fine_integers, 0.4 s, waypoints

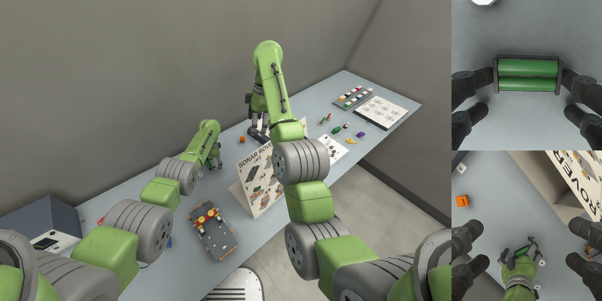R 623 -120 1118, 0 0 -100, -100 -1 0, 74, tips 18 -45 146, 18 45 147, -18 45 147, -18 -45 147. L 644 70 819, 0 0 -100, 88 48 0, 54, tips 18 35 147, 18 -35 147, -18 -44 147, -18 45 147. Base. Head 0 52. Camera 111 0 1602, 62 0 -79, 0 -100 0
62269,-12012,111841,22281,-22088,15,7417,1846,-4523,14637,1842,4494,14696,-1842,4525,14689,-1842,-4459,14689,64413,6980,81892,16079,26983,67,5351,1848,3500,14681,1842,-3451,14738,-1842,-4448,14664,-1842,4465,14677,0,0,0,-2,9023

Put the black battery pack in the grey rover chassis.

62261,-12010,111838,22277,-22084,24,7436,1845,-4484,14636,1842,4526,14696,-1842,4487,14689,-1842,-4500,14689,60821,6508,88306,10423,29389,142,3869,1848,2703,14555,1842,-2493,14593,-1842,-4480,14664,-1842,4496,14678,12,-7,-3,-4,9023
